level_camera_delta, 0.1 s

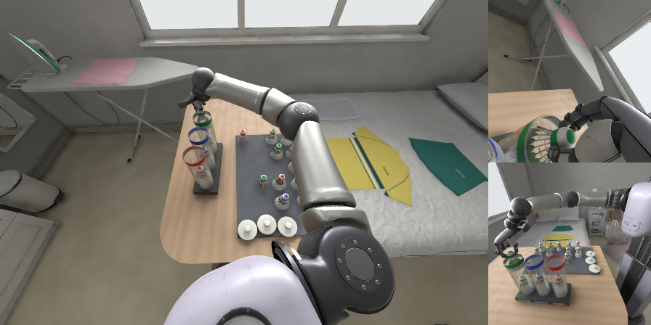R -178 445 528, -1 100 0, -52 -1 86, 22, tips 13 20 104, 20 55 105, 5 56 105, -9 34 53. Base. Head -21 57. Camera 734, 0 84 54, 100 0 0

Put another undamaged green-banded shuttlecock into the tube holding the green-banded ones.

R500519500501500500497t500503499i500500500m500499499r500500500 B500500500
